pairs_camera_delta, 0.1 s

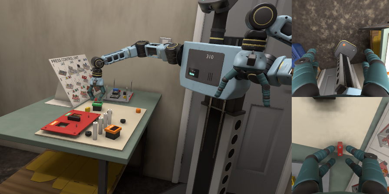R -311 4 1312, -10 96 28, -99 -7 -8, 25, tips 19 -21 132, 19 21 131, -19 21 131, -19 -21 131. L 285 -3 620, -9 95 28, -90 -20 38, 112, tips 19 66 131, 19 -66 131, -19 -66 131, -19 66 131. Base. Camera 1237, 9 -96 -28

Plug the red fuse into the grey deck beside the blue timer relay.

R: position x=+0 y=+0 z=+0 grip=-11 thumb thumb_x=+0 thumb_y=+6 thumb_z=+0 index index_x=+0 index_y=-5 index_z=+0 middle middle_x=+0 middle_y=-5 middle_z=+0 ring ring_x=+0 ring_y=+5 ring_z=+0 | L: position x=+0 y=+0 z=+0 | base forward=+0 left=+0 turn_left=+0.0
